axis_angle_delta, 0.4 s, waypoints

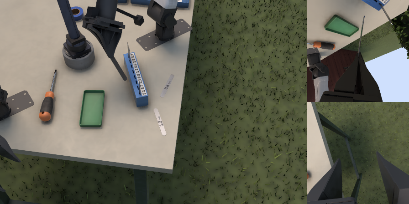R 346 -349 115, 36 35 -87, 65 -76 -4, 75. L 174 34 152, 49 -56 -67, 86 17 48, 0. Camera 898 -306 970, -50 34 -80, 55 83 0

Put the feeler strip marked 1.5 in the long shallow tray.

left position: 0.9 -2.9 -1.9; rotation: 0.29 -0.35 -0.89 32.0; gripper: 0.0
